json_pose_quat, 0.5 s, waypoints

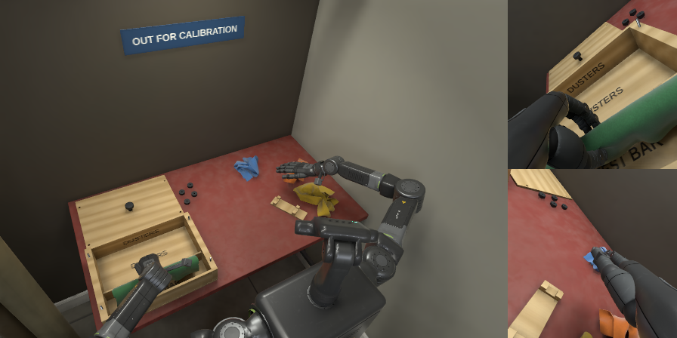R 546 -370 973, 12 7 -99, 86 49 14, 30, tips 56 103 75, 27 144 97, 4 154 102, -17 145 97, -40 123 85. L 412 311 947, 5 0 -100, -100 0 -5, 22, tips 16 -26 125, 25 -63 126, 7 -63 126, -10 -43 56, -22 -42 51. Base. Camera -194 369 2026, 60 -40 -69, -49 -87 9
{"right": {"position": [0.546, -0.370, 0.973], "rotation": [0.037, 0.501, 0.863, 0.060], "gripper": 0.030, "thumb": [0.056, 0.103, 0.075], "index": [0.027, 0.144, 0.097], "middle": [0.004, 0.154, 0.102], "ring": [-0.017, 0.145, 0.097], "little": [-0.040, 0.123, 0.085]}, "left": {"position": [0.412, 0.311, 0.947], "rotation": [0.018, -0.709, 0.705, -0.020], "gripper": 0.022, "thumb": [0.016, -0.026, 0.125], "index": [0.025, -0.063, 0.126], "middle": [0.007, -0.063, 0.126], "ring": [-0.010, -0.043, 0.056], "little": [-0.022, -0.042, 0.051]}, "base": [0.000, 0.000, 0.000]}

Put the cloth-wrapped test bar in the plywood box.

{"right": {"position": [0.546, -0.371, 0.973], "rotation": [0.037, 0.501, 0.863, 0.061], "gripper": 0.031, "thumb": [0.056, 0.103, 0.074], "index": [0.026, 0.143, 0.096], "middle": [0.004, 0.153, 0.102], "ring": [-0.017, 0.144, 0.097], "little": [-0.040, 0.122, 0.085]}, "left": {"position": [0.412, 0.310, 0.939], "rotation": [0.018, -0.712, 0.702, -0.020], "gripper": 0.007, "thumb": [0.018, -0.060, 0.112], "index": [0.022, -0.048, 0.121], "middle": [0.005, -0.045, 0.119], "little": [-0.021, -0.042, 0.051]}}
